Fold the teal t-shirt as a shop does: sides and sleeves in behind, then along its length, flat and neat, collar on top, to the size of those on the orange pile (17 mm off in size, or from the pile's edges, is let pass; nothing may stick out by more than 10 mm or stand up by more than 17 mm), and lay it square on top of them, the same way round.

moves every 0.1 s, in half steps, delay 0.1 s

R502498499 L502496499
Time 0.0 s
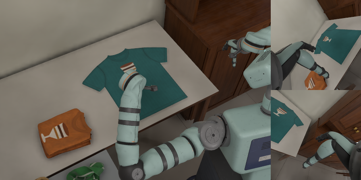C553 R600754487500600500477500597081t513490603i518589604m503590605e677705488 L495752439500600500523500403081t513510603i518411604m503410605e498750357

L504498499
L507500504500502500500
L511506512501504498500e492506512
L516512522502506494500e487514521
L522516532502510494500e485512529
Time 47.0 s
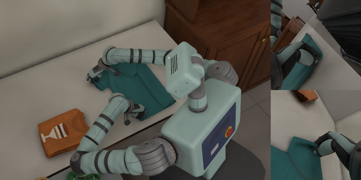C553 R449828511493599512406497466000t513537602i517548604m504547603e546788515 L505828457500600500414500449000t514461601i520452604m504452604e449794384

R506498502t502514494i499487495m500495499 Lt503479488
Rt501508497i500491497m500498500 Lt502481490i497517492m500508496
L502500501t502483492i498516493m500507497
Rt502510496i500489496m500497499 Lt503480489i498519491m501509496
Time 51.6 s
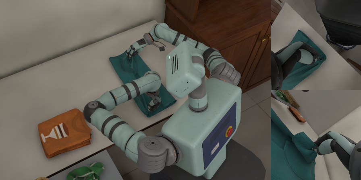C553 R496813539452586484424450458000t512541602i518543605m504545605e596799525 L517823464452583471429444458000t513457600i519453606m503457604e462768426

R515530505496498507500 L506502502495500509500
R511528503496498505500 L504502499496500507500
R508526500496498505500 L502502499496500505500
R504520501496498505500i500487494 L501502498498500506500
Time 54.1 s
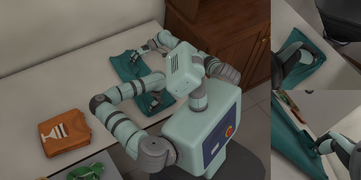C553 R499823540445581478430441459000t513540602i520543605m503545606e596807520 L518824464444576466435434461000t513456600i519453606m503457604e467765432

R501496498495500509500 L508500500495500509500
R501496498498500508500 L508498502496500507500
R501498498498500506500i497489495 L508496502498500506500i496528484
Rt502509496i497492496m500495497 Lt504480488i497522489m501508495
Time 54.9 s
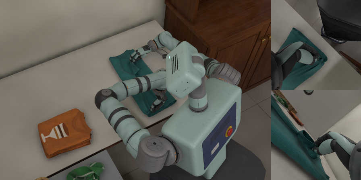C553 R498823541440576475434436460000t512535603i519546605m503548605e596808519 L520824465439571464440429463000t514460602i519450606m503454605e472763436

R502494499t501494501i499505500m500503500 L502494499t499513502i499498499m500495500
R502492499t500493500i500507500m500507500 L504494499t500509501i500493500m500490500
R504490499t500498500i500502500m500502500 L504496499t500501500i500497500m500496500
R506492500t500497500i500503500m500503500 L506494500t500501500i500496500m500497500
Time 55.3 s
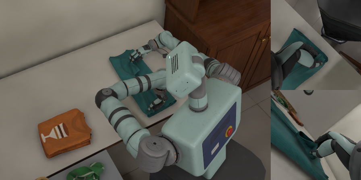C553 R499822541440576475434436460015t513525604i518553605m504553605e596808519 L520824466439571464440429463019t513477605i517447605m504445605e472762436

R510492503 L510492503
R515490507 L515492507
R519488508t500499500m500501500 L519490508
R520488508 L522488509
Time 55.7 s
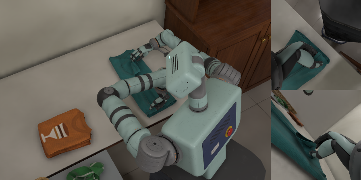C553 R502820542440576475434436460019t513524605i518555605m504555605e598807520 L523823467439571464440429463021t513477605i517444605m504444605e475761438

R522486511 L522486509
R522486511 L520486508e518504510
R520484508t500499500i500501500m500501500 L518486510
R519484508 L512486508
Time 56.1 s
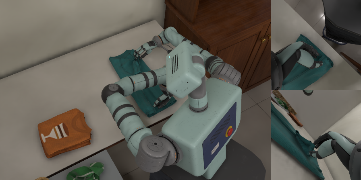C553 R506818545440576475434436460020t513523604i518555605m504556605e601805521 L528821470439571464440429463021t513477605i517444605m504444605e479760441

R517482505t500499500 L507484506t500501500i500499500m500499500
R516478501501500498500 L503480505501500496500
R513476498502502492500t500498500i500501500m500502500 L499476502504498493500t500502500i500498500m500498500
R512470495504506487500 L496472501507496490500m500499500
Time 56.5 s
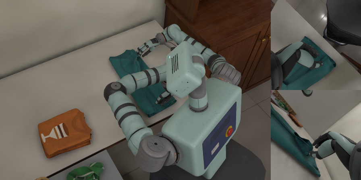C553 R510815547441577475433437460022t513522604i518556605m504557605e605803522 L529817472441572464438431463022t513478605i517443605m504443605e479758441

R512462493505508483500t500497500i500503500m500502500 L494468500510496486500t500502500i500498500m500498500
R513458491504510478500t500498500 L494464500513494483500t500502500
R511456491505512476500t500497500i500503500m500502500 L493460502515492479500t500503500i500498500m500498500
R510454488506512475500m500502500 L494460500515492477500m500498500
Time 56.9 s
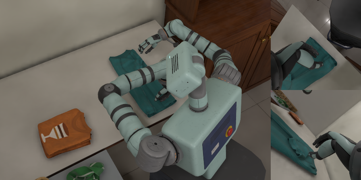C553 R513806546454587483421451464027t512519604i518559605m503559605e611794526 L528809473453583469432444453027t513480605i517441605m504441605e472757436

R510454488506512473500t500497500i500502500m500503500e517428528 L492460500515492477500t500502500i500498500m500498500
R507456490508512473500e511426526 L492462500517492478500t500502500i500498500m500498500
R507458490508512473500t500498500i500502500m500502500e502436521 L494466498517492478500t500502500i500498500m500498500
R507464492505512476500e497446516 L494470498512492481500t500502500i500498500
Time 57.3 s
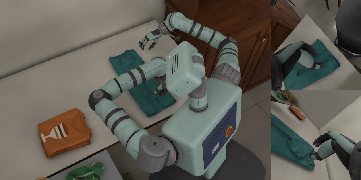C553 R516798544472596492409471470032t512517604i518562605m503562605e614778532 L527802473470593478427463443032t512483605i517439605m504438605e463760429

R506470493504510480500m500501500 L494474498511494484500t500502500m500498500
R506476493504506487500i500501500 L498480499508496488500m500499500
R504484495502504492500 L499486498504498493500
R501490496 L501492498503498497500
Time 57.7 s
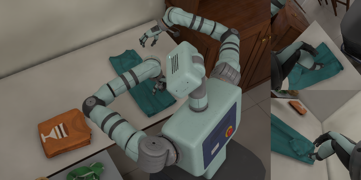C553 R517793543482598496405482475034t512516604i518563605m503563605e614770533 L526798474479596483426473439035t512484605i517437605m504437605e460762425

R501496496501500498500
hold
hold
B500500499
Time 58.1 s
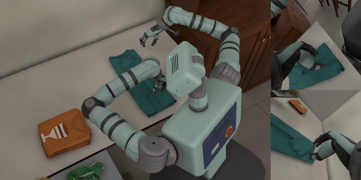C553 R517793543483599496405483475034t512516604i518563605m503563605e614770533 L527798474480597483426474438035t512484605i517437605m504437605e460762425

B496501491
B488503475
B480505459
B475507446
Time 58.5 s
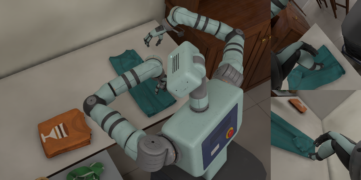C553 R530793543483599497403483482034t512516604i518563605m503563605e627770526 L534798474479597484422474443035t512484605i517437605m504437605e465762429

B471509438
B470509435
B471508439
B475507447
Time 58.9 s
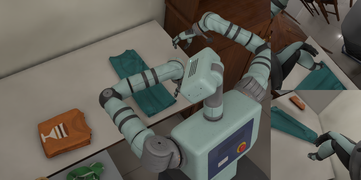C553 R565793537483598500402483501034t512516604i518563605m503563605e656770502 L556798467476597489413474459035t512484605i517437605m504437605e479762438

B481505459
B489503476
hold
hold
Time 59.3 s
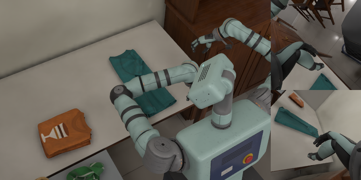C553 R580793532483598502402483509034t512516604i518563605m503563605e667770490 L565798464475596491409474467035t512484605i517437605m504437605e485762441

hold
hold
hold
hold
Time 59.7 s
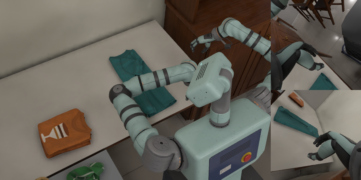C553 R579793533483598502402483509034t512516604i518563605m503563605e667770491 L565798464475597491410474466035t512484605i517437605m504437605e485762441

hold
hold
hold
hold
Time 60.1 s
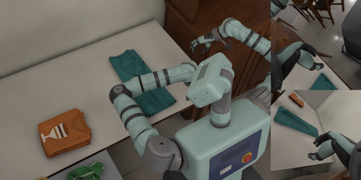C553 R579793533483599502402483509034t512516604i518563605m503563605e667770491 L565798464475597491409474466035t512484605i517437605m504437605e485762441

R498496493 L495496494501498498500
R495498488501502498500t500499500m500501500 L489498495502494499500i500499500
R491500483501504496500 L479498494503490497500
R487500475499504496500i500501500 L471498491504488495500m500499500
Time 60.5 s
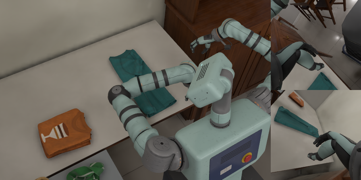C553 R578793531484599502402484510035t512516604i518563605m503564605e667769491 L563798464477597491411476462035t512485605i518437605m504437605e482763439

R482502470499506496500 L464498489504484493500
R479502465500508494500 L458498485505480491500t500501500
R477502460500510494500 L454498486507476492500
R473504456500510494500t500499500m500501500 L450500487507474492500i500499500
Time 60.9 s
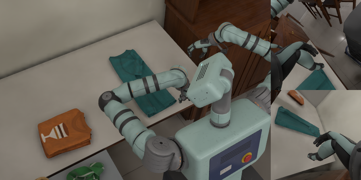C553 R574795524489599503402489516036t512515604i518564605m503564605e667767491 L554798461485599492416483448036t512485605i518436605m504436605e472765432

R472506454500510494500 L448502484505474491500
R473506452500510494500i500501500 L448500484507472490500t500501500m500499500e452522446
R473506452500510494500t501499500 L450500487507470492500e456522445
R471508452500510494500 L452500488507470492500i500499500
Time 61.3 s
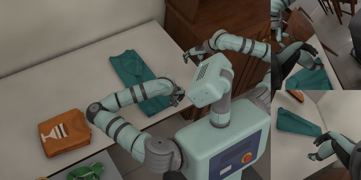C553 R568797514494600503403494524037t512515604i518565605m503565605e664767493 L543799459494600495428492431038t512486605i518436605m504435605e461769420

R472508454499512496500 L454502486506472493500
R474508455499512496500t500499500m500501500 L458502487506472493500t501501500
R475508457499510498500 L466502490506474495500
R477508460499510498500i500501500 L473502492505476497500m500499500
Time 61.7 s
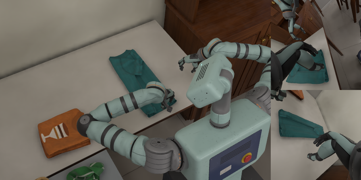C553 R562800503498600503406497533039t513514604i518565605m503565605e658768497 L533800457500600500447500415039t513486605i518435605m504435605e454770409

R478508462500510500500 L478504496504476499500
R479510465502510501500t500499500 L480506496502476501500t500501500
R480516463502510501500 L482510497504474501500
R479518460501512502500 L483514501506474502500i500499500
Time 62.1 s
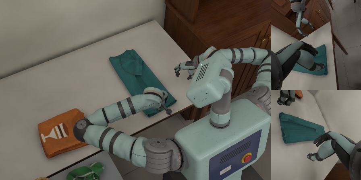C553 R557803497498600504408497540040t513513604i518566605m503566605e652772499 L529802456500600502462502408040t513487605i518435605m504434605e452770405

R477518460503512503500 L482518503506472502500
R477520460503512503500 L482520503506472502500
R477522460503514503500 L484522506506472502500e507538496
R477522458503514503500t500499500i500501500m500501500 L486524506506472502500e511544497
